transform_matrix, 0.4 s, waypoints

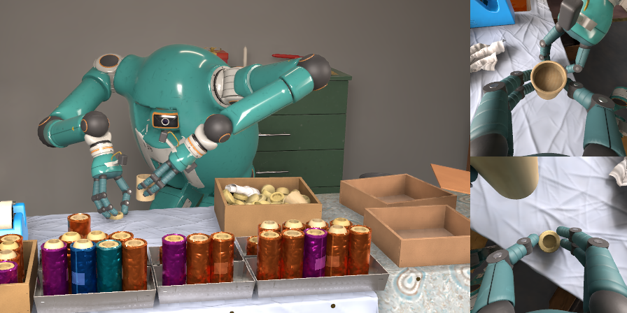R 526 170 20, 15 44 -88, 99 -9 12, 30, tips 0 -24 145, 12 20 146, -12 26 147. L 495 245 94, 42 -64 -65, -84 -55 0, 39, tips 0 28 145, 12 -27 146, -12 -28 146. Camera 1896 1409 644, -81 -52 -25, -55 84 2
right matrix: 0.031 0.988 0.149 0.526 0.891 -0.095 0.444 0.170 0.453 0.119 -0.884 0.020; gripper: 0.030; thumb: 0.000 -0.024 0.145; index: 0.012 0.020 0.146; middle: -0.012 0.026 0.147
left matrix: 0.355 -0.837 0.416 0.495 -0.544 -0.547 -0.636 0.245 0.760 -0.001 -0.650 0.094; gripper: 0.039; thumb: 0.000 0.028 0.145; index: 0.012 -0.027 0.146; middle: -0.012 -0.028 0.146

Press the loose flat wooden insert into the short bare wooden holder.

right matrix: 0.039 0.987 0.153 0.525 0.891 -0.103 0.443 0.170 0.453 0.119 -0.884 0.028; gripper: 0.016; thumb: 0.000 -0.021 0.144; index: 0.012 0.021 0.146; middle: -0.012 0.019 0.146
left matrix: 0.355 -0.837 0.417 0.496 -0.544 -0.547 -0.636 0.244 0.760 -0.001 -0.650 0.095; gripper: 0.024; thumb: 0.000 -0.003 0.132; index: 0.012 -0.004 0.138; middle: -0.012 -0.003 0.138
